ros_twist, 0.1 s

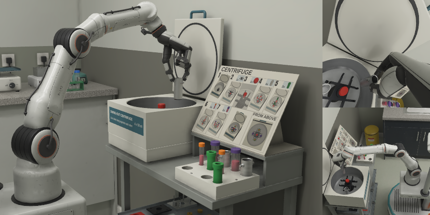R 720 125 320, -5 -15 -99, 95 -31 0, 17, tips 21 41 176, 22 94 178, 9 64 89, -15 61 80, -31 60 72. Base. Camera -341 -1316 531, 55 81 -19, 83 -56 0

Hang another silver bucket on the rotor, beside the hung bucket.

twist: {linear: {x: 0.064, y: 0.124, z: -0.016}, angular: {x: -0.01, y: 0.00, z: -0.55}}
gripper: {position: 0.002}
thumb: {thumb_x: 0.000, thumb_y: 0.000, thumb_z: 0.000}
index: {index_x: 0.000, index_y: 0.000, index_z: 0.000}
middle: {middle_x: 0.000, middle_y: 0.000, middle_z: 0.000}
ring: {ring_x: 0.000, ring_y: 0.000, ring_z: 0.000}
little: {little_x: 0.000, little_y: 0.000, little_z: 0.000}
cmd_vel: {linear: {x: 0.000, y: 0.000}, angular: {z: 0.00}}
